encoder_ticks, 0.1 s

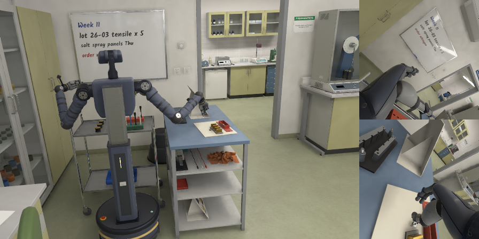R joints -25 38 69 95 50 -77 -29, 242 -723 965, -6 -17 -98, 93 -38 1, 31, tips 15 24 124, 23 70 125, 6 69 125, -10 40 66, -21 39 59. L joints 16 32 32 118 85 -66 67, 508 327 1279, 35 -93 8, -93 -35 4, 96, tips 15 12 123, 21 -106 124, 4 -106 125, -13 -107 122, -28 -104 102. Torso joints 769. Base. Camera -1978 -177 1661, 94 -14 -31, -16 -99 -4
1760,2477,2829,3134,2613,1168,1721,31,15,24,124,23,70,125,6,69,125,-10,40,66,-21,39,59,2227,2407,2416,3387,3012,1298,2811,96,15,12,123,21,-106,124,4,-106,125,-13,-107,122,-28,-104,102,769,0,0,2048

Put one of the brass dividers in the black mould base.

1704,2489,2896,3029,2738,1202,1454,31,15,24,124,23,70,125,6,69,125,-10,40,65,-21,39,59,2228,2407,2416,3387,3011,1298,2812,96,15,12,123,21,-106,124,4,-106,125,-13,-107,122,-28,-104,102,769,0,0,2048
